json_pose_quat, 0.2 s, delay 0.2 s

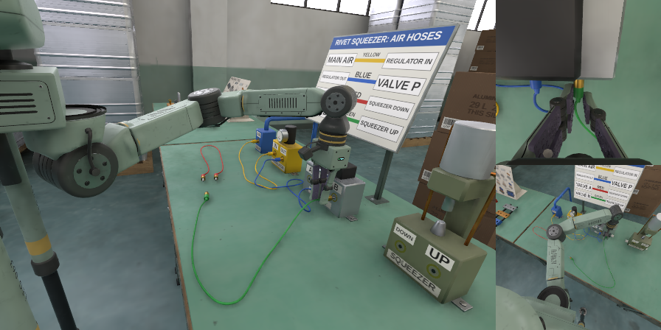R 741 -189 62, -1 1 -100, -20 -98 0, 13. Base. Camera 246 -564 382, 52 76 -38, 83 -55 4
{"arm": {"position": [0.741, -0.189, 0.062], "rotation": [0.003, -0.995, 0.101, 0.005], "gripper": 0.013}, "base": [0.000, 0.000, 0.000]}

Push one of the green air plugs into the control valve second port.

{"arm": {"position": [0.760, -0.194, 0.061], "rotation": [0.003, -0.995, 0.101, 0.003], "gripper": 0.000}}
